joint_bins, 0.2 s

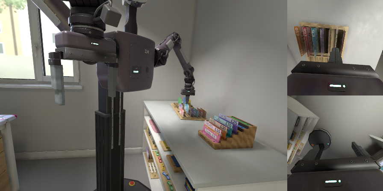R joints 17 135 -8 130 -68 40 127, 318 -382 1135, 0 0 -100, 0 -100 0, 110. L joints 14 127 -82 103 -22 24 35, 129 641 913, 0 0 -100, -78 -63 0, 0. Torso joints 761. Base. Camera 605 -542 1198, -62 76 -19, 77 64 4

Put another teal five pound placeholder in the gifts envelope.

128 128 129 128 128 128 128 255 127 141 152 145 111 128 141 0 128 128 128 128
